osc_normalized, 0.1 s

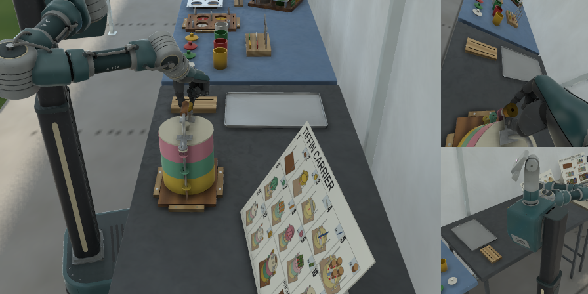R 287 -326 201, 0 0 -100, 69 72 -1, 11, tips 12 28 125, 17 64 126, 6 44 73, -9 40 65, -21 40 59. Base. Camera 125 -1462 867, 17 80 -58, 97 -22 -1

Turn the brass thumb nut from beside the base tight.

[0.000, 0.000, 0.000, 0.000, 0.000, 0.000, 0.69, 0.000, -0.021, 0.001, -0.002, 0.021, 0.000, 0.000, 0.000, 0.000, 0.000, 0.000, 0.000, 0.000, 0.000, 0.000, 0.000, 0.000, 0.000]
